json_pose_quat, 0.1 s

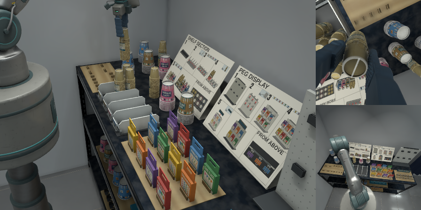R 572 379 299, 9 9 -99, 64 75 13, 42. Base. Camera 149 -1048 746, 34 79 -51, 92 -38 2
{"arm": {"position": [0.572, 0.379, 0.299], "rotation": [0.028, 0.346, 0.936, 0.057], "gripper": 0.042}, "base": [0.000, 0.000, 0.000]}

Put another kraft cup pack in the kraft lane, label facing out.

{"arm": {"position": [0.528, 0.339, 0.329], "rotation": [0.026, 0.362, 0.930, 0.051], "gripper": 0.040}}
